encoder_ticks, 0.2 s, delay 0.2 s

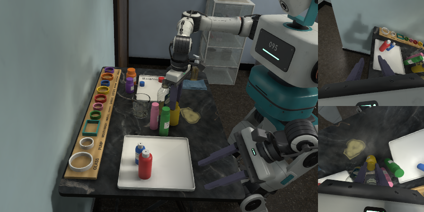R joints 91 20 -89 86 91 -91 111, 489 -64 97, 0 0 -100, 70 71 0, 29. L joints 114 83 -117 109 95 -41 -151, 544 352 151, 62 -34 -71, -4 -92 40, 54. Torso joints 269. Base. Camera 848 784 710, -27 -78 -56, -96 28 7
3085,2277,1031,3029,3081,1010,3308,29,3340,2993,716,3286,3129,1584,331,54,269,0,0,2048

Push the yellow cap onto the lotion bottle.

3083,2277,1030,3028,3079,1012,3320,40,3339,2993,715,3286,3129,1584,330,54,269,0,0,2048
